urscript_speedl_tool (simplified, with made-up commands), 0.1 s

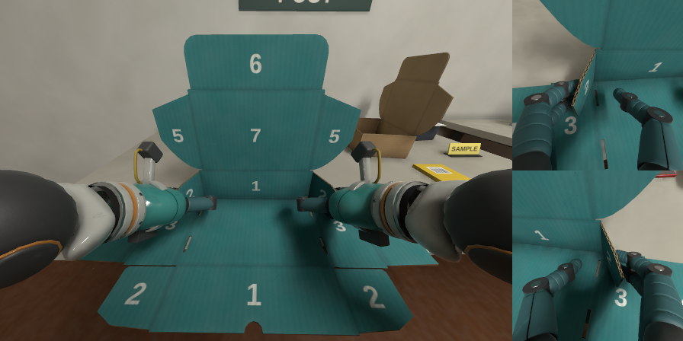R 122 216 260, -20 57 80, 98 5 21, 45, tips 0 -32 145, 12 30 147, -12 32 146. L -122 217 262, 17 57 80, 98 -5 -18, 45, tips 0 32 145, 12 -30 147, -12 -32 146. Base. Head 0 30. Camera 1060, 0 50 87, 100 0 0

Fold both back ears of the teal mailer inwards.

right: speedl(in_tool([0.009, 0.000, -0.031, 0.00, -0.03, 0.01]), a=5)
right: rq_move(164)
right: set_thumb([0.000, 0.000, 0.000])
right: set_index([0.000, 0.000, 0.000])
right: set_middle([0.000, 0.000, 0.000])
left: speedl(in_tool([0.009, -0.001, -0.030, 0.00, -0.04, -0.01]), a=5)
left: rq_move(163)
left: set_thumb([0.000, 0.000, 0.000])
left: set_index([0.000, 0.000, 0.000])
left: set_middle([0.000, 0.000, 0.000])
set_base([0.000, 0.000, 0.00])
set_head([0.00, 0.00])
